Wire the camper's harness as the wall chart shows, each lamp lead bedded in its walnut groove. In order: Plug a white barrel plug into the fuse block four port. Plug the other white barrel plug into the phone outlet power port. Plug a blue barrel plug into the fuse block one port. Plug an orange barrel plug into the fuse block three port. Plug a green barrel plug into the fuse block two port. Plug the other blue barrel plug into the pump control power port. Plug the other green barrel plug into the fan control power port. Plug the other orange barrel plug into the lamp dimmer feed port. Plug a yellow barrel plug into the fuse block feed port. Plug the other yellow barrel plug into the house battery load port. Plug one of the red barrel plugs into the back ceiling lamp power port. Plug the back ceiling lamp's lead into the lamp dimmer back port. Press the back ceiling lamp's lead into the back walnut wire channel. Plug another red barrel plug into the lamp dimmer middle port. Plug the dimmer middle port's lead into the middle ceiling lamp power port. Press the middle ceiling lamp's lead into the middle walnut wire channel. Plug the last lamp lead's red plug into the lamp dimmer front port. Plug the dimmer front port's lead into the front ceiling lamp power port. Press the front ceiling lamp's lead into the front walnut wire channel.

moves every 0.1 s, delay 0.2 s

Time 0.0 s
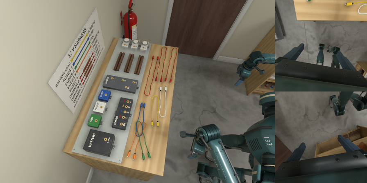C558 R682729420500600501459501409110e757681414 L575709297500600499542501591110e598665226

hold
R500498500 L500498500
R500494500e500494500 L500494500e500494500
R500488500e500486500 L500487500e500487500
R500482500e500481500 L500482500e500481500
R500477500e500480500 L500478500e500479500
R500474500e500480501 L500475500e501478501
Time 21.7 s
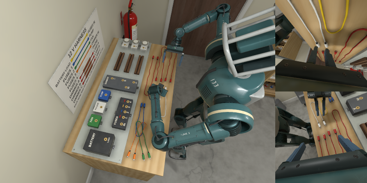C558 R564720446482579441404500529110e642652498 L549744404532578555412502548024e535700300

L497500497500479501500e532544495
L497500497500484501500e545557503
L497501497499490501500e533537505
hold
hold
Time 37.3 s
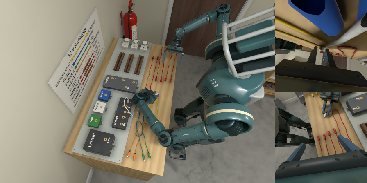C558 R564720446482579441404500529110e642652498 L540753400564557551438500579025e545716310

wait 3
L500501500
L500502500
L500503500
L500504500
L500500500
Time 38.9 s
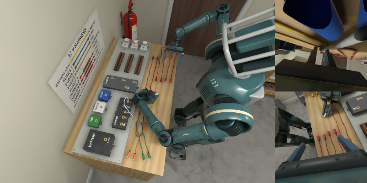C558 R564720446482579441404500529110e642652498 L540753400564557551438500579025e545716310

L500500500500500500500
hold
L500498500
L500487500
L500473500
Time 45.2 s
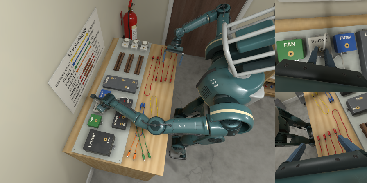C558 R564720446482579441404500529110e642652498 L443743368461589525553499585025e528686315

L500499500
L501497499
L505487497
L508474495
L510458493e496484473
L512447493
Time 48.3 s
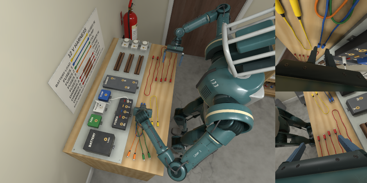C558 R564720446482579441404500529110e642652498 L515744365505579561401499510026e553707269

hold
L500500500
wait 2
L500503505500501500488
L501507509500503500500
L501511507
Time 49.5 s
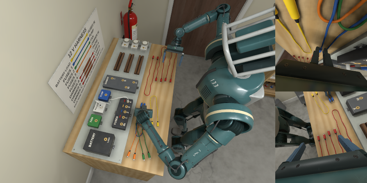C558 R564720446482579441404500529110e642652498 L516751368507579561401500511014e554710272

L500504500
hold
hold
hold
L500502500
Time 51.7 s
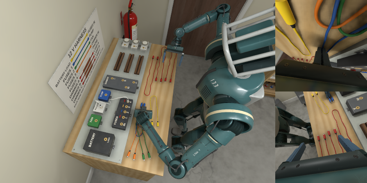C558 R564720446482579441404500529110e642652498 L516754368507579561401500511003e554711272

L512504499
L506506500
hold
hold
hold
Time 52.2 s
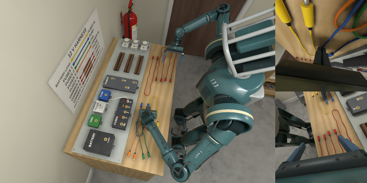C558 R564720446482579441404500529110e642652498 L523753367507579561401500511003e557711269

L500500500500500500521
hold
hold
hold
L500497499
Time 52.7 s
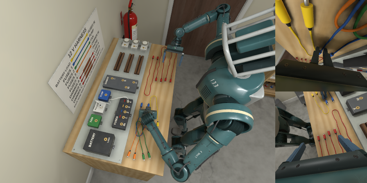C558 R564720446482579441404500529110e642652498 L523753367507579561401500511018e557711269

L499484493
L498472489
L499478492
hold
hold
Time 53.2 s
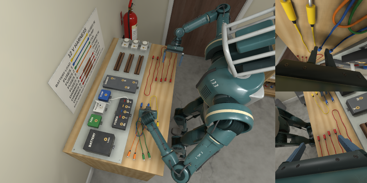C558 R564720446482579441404500529110e642652498 L522746365507579561401500511024e557709267

L500500500
hold
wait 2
L501501506504502500518
L502502513510504499500
L504504520515505497500
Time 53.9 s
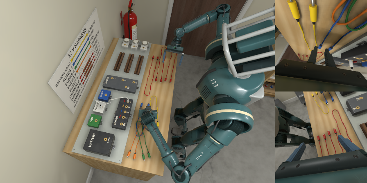C558 R564720446482579441404500529110e642652498 L522744364507578562401500511024e557708266

L505505524518506497500
L504509521515505498500
L502513514510503498500
L501514508
L501512503
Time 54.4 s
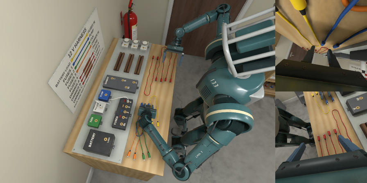C558 R564720446482579441404500529110e642652498 L524748375517559579402500521042e560715271

L501509501
L500507501
hold
hold
hold
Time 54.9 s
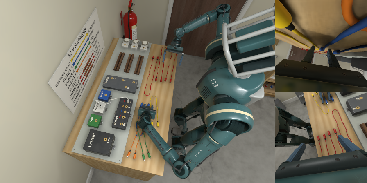C558 R564720446482579441404500529110e642652498 L525753377517557580402500521042e561718273

hold
hold
L500501500
hold
L501502500
L501503500
L500500500
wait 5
L500498501
L499497501500500501460
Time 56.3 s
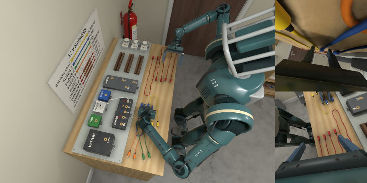C558 R564720446482579441404500529110e642652498 L525753376517557580402500521042e561718274

L499497501500500501460
L499499500500500500460
L500500500500500500467
hold
L500500500
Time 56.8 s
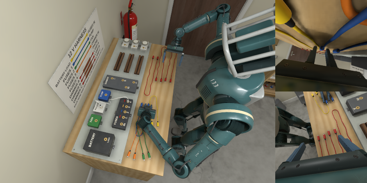C558 R564720446482579441404500529110e642652498 L524752377517558580402500521024e561718274

hold
hold
L500498500
L500487500
L500473500
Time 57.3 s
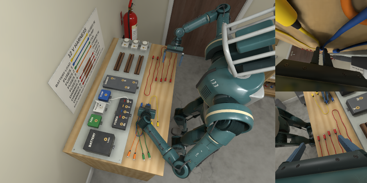C558 R564720446482579441404500529110e642652498 L524752377517558580402500521012e561718274

L500457500
L499445499
L498439496
L497440492
L496441488
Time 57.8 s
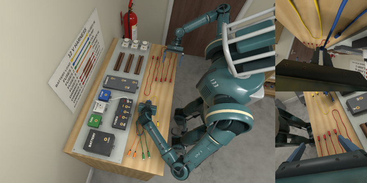C558 R564720446482579441404500529110e642652498 L524734377516558580402499521012e557713271

L494441486
L493440484
L492443483
L492441482
L492442483
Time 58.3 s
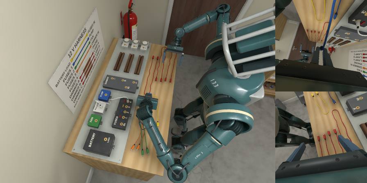C558 R564720446482579441404500529110e642652498 L521702370517558580402500521012e549700268

L492443483
L493443483
L493442482
L492441482
L492442483501500500500
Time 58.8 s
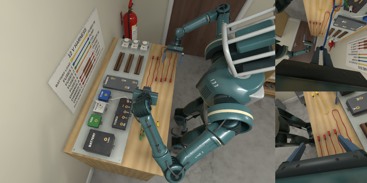C558 R564720446482579441404500529110e642652498 L517670360517558580402500521012e541686268

L495445486
L505459501
L516474518
L522491530
L525502535
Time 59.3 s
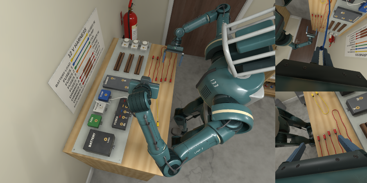C558 R564720446482579441404500529110e642652498 L515641353517557580402500521012e534669273

L526507536
L525508535
L526507536
Re500499500 L527507536e495488511
Re499499500 L527506537e502466496
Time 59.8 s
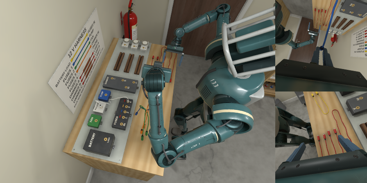C558 R564720446482579441404500529110e642652498 L528641372516557580402499520012e530668281

L526506536500500500500e508448486
L526507535500500500500e511442491
L524510533500501501500e511447501
L519524526497506507500e504469511
L512539517495512514500e497491517
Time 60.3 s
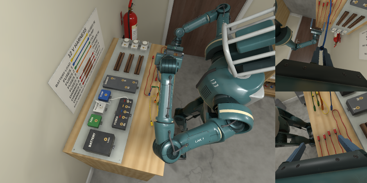C558 R564720446482579441404500529110e642652498 L543645392517558580402499521012e532648281

L505549508493516518500
L500551499492517520500
L496550493491518521500
L490546490491518521500
L484541486491518520500
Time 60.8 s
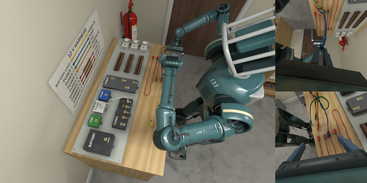C558 R564720446482579441404500529110e642652498 L549666400518570569413479544012e530643288

L479537481491518521500
L473531476491518521500e502503491
L468527473491518521500e503502488
L463524470491518521500e504504484
L462523468491518521500e505506482
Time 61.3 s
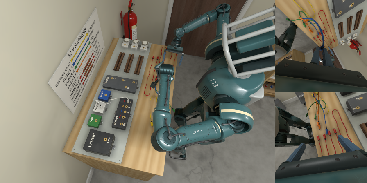C558 R564720446482579441404500529110e642652498 L539688391508585551446460574012e529648288

L461522467491518521500e506506482
L461520468491518521500e507504481
L460520468491518521500e508505480
L460520468491518521500e509506479
L460520468491518521500
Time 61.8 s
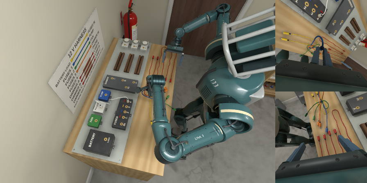C558 R564720446482579441404500529110e642651498 L519700374488592537491462592012e532651278

L460520468491518522500
L460521469491518522500
L461523471492518520500
L465528476493515517500
L472533483494511513500e503513495
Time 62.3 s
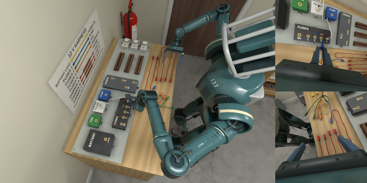C558 R564720446482579441404500529110e642652498 L497712356463588530535483592012e538656268

L481536492497506508500e499512500
L488535499499502504500
L494530502
L497522502500500500500
L498511502
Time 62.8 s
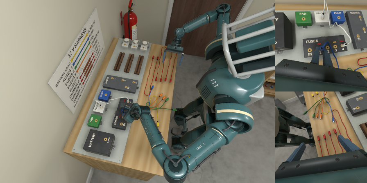C558 R564720446482579441404500529110e642651498 L484729349451582530553500585012e539664265

hold
hold
hold
hold
hold
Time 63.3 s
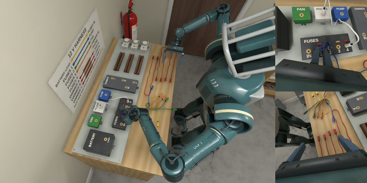C558 R564720446482579441404500529110e642652498 L483735349451582530553500585012e538667267

hold
L501504500
L501508500
L501508500
L500506500
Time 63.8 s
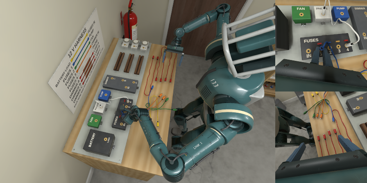C558 R564720446482579441404500529110e642652498 L483737349451582530553500585012e538667267

L500505500
L500505500
L499504501
L498503501
L498505501500500499500
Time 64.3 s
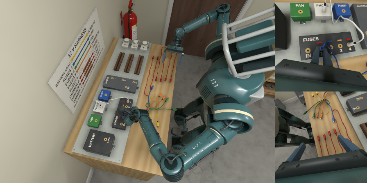C558 R564720446482579441404500529110e642652498 L483740349451582530553500585012e538669267

L499507501499500499500
L500508500498500498500
L501511500498500497500
L501512499
L501514499499500497500
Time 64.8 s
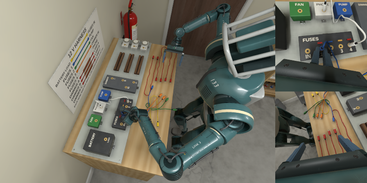C558 R564720446482579441404500529110e642652498 L483740350452583529553501585012e537669269

hold
hold
hold
L501504499
L501499499
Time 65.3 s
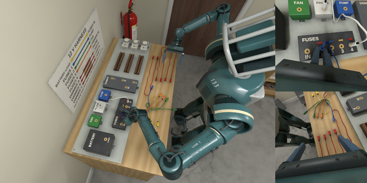C558 R564720446482579441404500529110e642652498 L483742350453583529553500585012e537670269

L501498500
hold
hold
hold
L500500500
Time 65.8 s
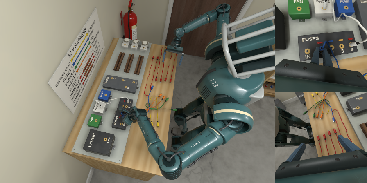C558 R564720446482579441404500529110e642652498 L483742350454584528553500585012e536669270

hold
hold
hold
L500500500500500500514
hold
hold
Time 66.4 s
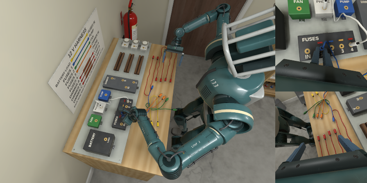C558 R564720446482579441404500529110e642652498 L483742350454584528553500585012e536669270

hold
hold
L501499500
L502497499
L505488496
L510477494
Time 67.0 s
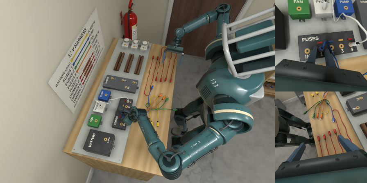C558 R564720446482579441404500529110e642652498 L483741350454584529553500585026e536669269

L512461492
L514450492500500499497
L516448498501496495500e507475491
L519456506501491490500e499475503
L521477513502486484500
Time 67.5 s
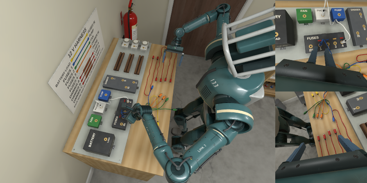C558 R564720446482579441404500529110e642652498 L489722346455585528552499585023e541663263

L524498518503481479500
L525509521503480478500
L526513521503480478500
L526514521503480478500
L526514521503480478500
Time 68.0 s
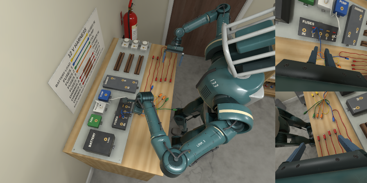C558 R564720446482579441404500529110e642652498 L501716355477595522520482596023e536656270

L525513522503480478500
L525512522503480479500
L526513522503480479500e493512513
L526514523504481479500e495513513
L527517525504481479500e496517512
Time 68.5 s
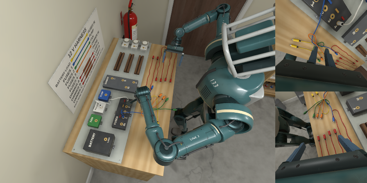C558 R564720446482579441404500529110e642652498 L515724367508596525474478594023e531662280

L528522526504480478500e497522512
L531529529503480479500
L532534531503481480500
L528532528503484483500
L520524520502489488500
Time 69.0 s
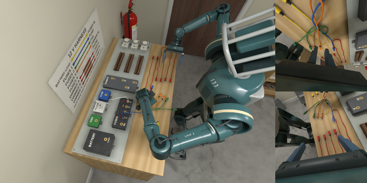C558 R564720446482579441404500529110e642652498 L531736381534586539435491575023e528672287

L511514511501494494500
hold
hold
L500499500
hold
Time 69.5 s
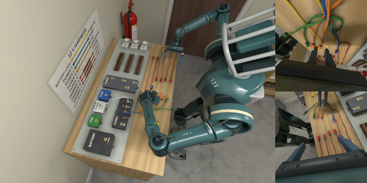C558 R564720446482579441404500529110e642652498 L538745389540579546424500565023e529682292

L500500500
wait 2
L506501507505501496500
L513503514510501491500
L518508520514501488500
L520512522515502487500
L515515516511501491500
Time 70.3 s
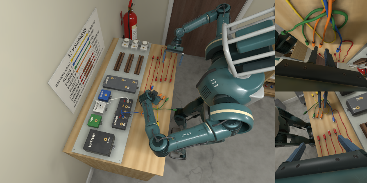C558 R564720446482579441404500529110e642652498 L541745392545573551425500566023e530687292

L506515507
L502513502501500499500
L501509501
hold
hold
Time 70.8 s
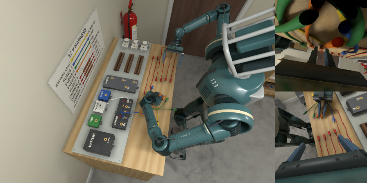C558 R564720446482579441404500529110e642652498 L547753399555557561426500567023e535700295

hold
L500502500
hold
hold
L500501500
L500500499500500501477
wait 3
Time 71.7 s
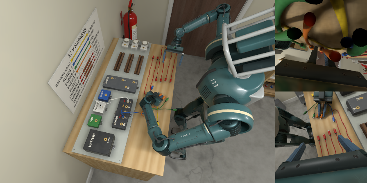C558 R564720446482579441404500529110e642652498 L548753399555557561426500567023e536701296

L500498500
L500487500e495490499
L500473500
L499456499499501501500
L496447497499503503500
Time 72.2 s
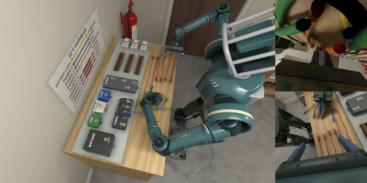C558 R564720446482579441404500529110e642652498 L548751399555557561426499567013e535699295

L488452493499507510500
L480463487498512518500
L475478484497515522500e490465503
L472489484496516524500
L472496483496516524500
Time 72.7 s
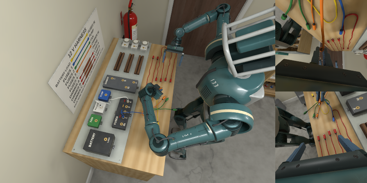C558 R564720446482579441404500529110e642652498 L542728395551567554434490574013e529683292

L471497483497516525500
L471498483497516525500
L470497484496515524500
L470496484496515524500
L470496484497516525500e501482494
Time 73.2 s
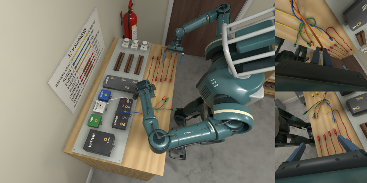C558 R564720446482579441404500529110e642652498 L527724386528589537469472591013e527670292

L470495484497516525500e502484491
L470494485497515524500e503485490
L470495485496515524500e503488491
L469494485496515524500
L469494486497515525500
